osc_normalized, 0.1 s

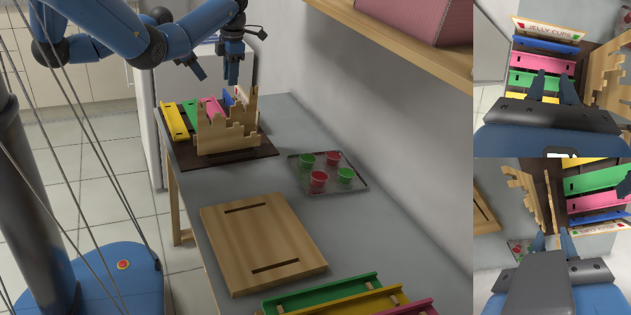R 499 167 261, 0 0 -100, -15 99 0, 32. L 424 325 208, 54 9 -84, 16 -99 0, 30. Base. Camera 310 -857 738, 17 78 -60, 98 -18 5

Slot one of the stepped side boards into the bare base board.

[0.000, 0.000, 0.000, 0.000, 0.000, 0.000, 0.31, 0.000, 0.000, 0.000, 0.000, 0.000, 0.000, 0.36, 0.023, -0.006, 0.000]
